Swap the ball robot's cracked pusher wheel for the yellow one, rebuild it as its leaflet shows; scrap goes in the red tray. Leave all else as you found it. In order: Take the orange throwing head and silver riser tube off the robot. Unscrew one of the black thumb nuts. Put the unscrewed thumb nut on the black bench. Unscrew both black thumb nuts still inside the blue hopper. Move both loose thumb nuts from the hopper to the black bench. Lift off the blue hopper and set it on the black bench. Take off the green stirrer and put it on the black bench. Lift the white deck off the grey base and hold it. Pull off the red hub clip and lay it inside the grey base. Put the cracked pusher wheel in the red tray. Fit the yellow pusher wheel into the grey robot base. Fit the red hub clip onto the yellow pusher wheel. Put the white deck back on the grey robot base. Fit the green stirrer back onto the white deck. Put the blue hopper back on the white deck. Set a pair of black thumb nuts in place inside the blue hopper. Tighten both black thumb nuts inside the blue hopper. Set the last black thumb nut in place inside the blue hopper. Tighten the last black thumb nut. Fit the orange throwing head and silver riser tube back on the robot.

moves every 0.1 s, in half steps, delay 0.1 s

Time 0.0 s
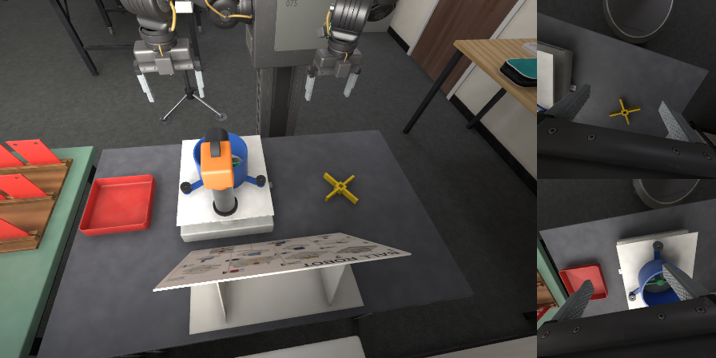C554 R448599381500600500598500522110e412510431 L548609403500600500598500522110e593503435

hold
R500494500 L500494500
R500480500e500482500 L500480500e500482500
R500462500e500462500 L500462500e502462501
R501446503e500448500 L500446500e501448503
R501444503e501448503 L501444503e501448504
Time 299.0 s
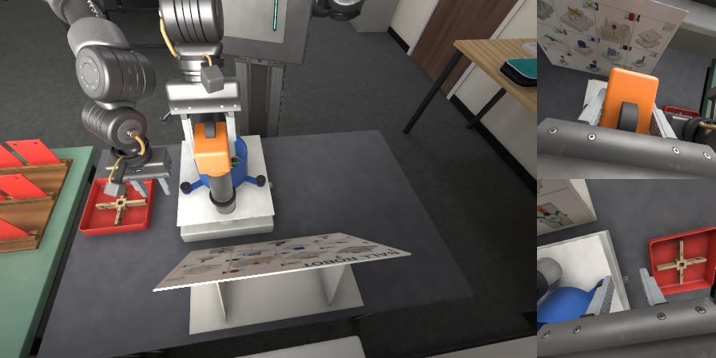C554 R439629329500600500401500484042e414537382 L479588324506591459401500485058e529511377

L499502502
L499508502
L500512500
L500516500
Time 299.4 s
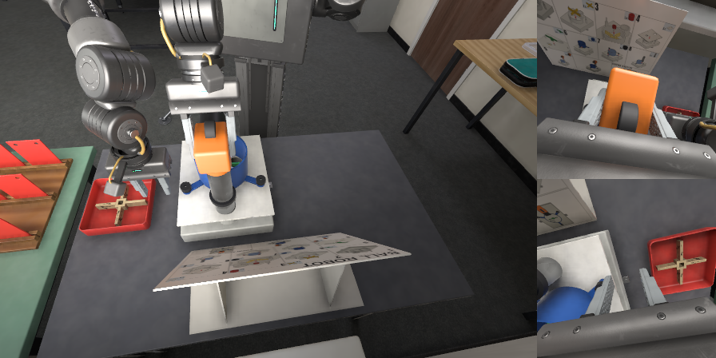C554 R439629329500600500401500484042e414537382 L479588325506591459401500485058e529511377

L500498500
hold
L499498497
hold
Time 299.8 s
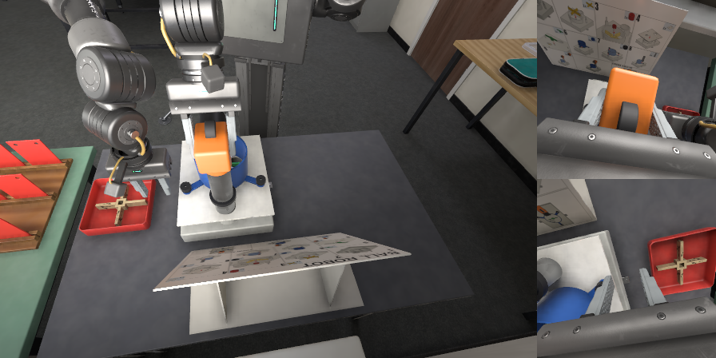C554 R439630329500600500401500484042e414538382 L479588325506591459401500485058e530511377

hold
hold
hold
L500496500e498492506
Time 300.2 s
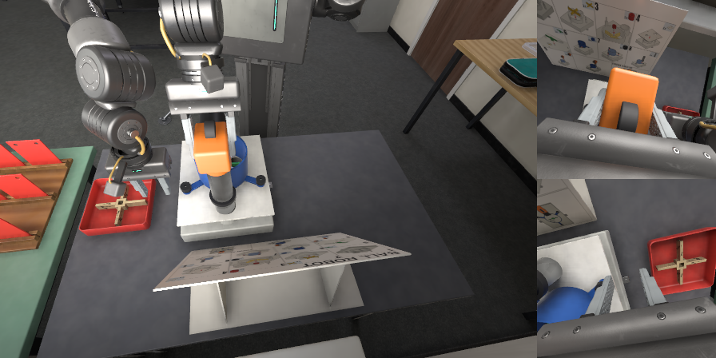C554 R439629329500600500401500484042e414537382 L479588325506591460401500485058e529511377

L500492500e496486511
L499490502e495484513
L499488502e497488509
Le498492506
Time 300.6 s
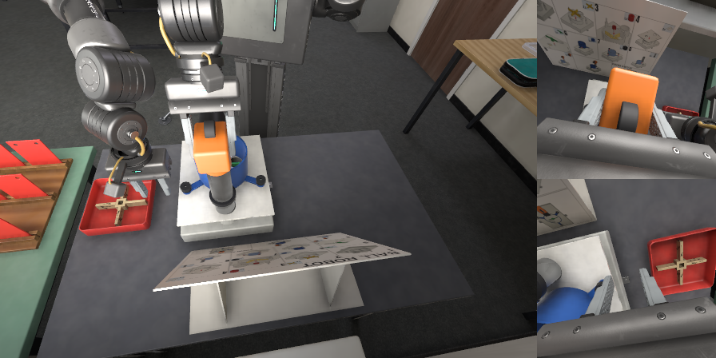C554 R439630329500600500401500484042e414537382 L479587324506591460401500485058e529509378

hold
L501496503
hold
hold
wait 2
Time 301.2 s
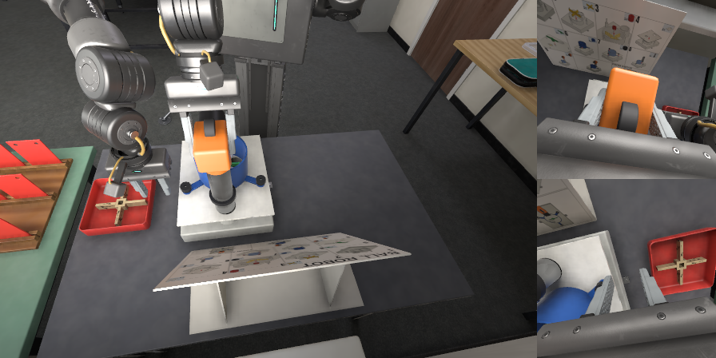C554 R439629329500600500401500484042e414537382 L479587325506591460401500485058e529508379

hold
L499498502
L499500502
L499502502
L501504503
L501508503
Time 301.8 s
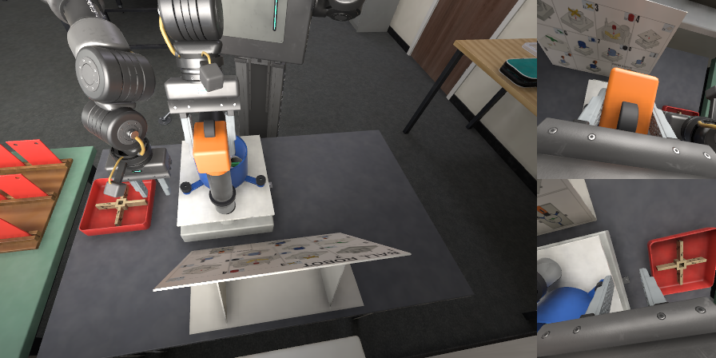C554 R439629329500600500401500484042e414537382 L479588324506591459401500485058e529509378

L501510503
L499512502
L499516502
L498498499
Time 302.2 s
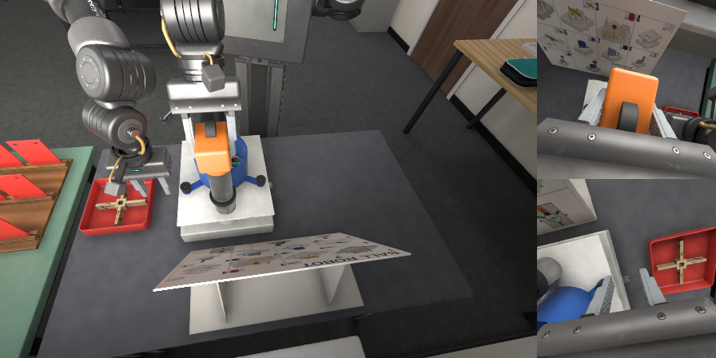C554 R439629329500600500401500484042e414537382 L479588325506591459401500485058e529509378

hold
hold
hold
hold
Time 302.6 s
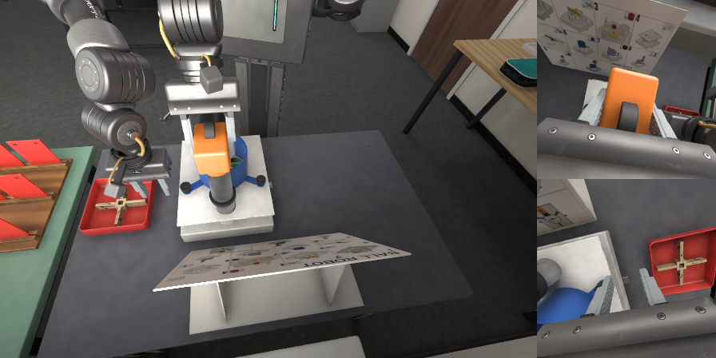C554 R439630328500600500401500484042e414537382 L479588324506591460401500485058e529509378

L501498503
hold
L500500500
L499502502
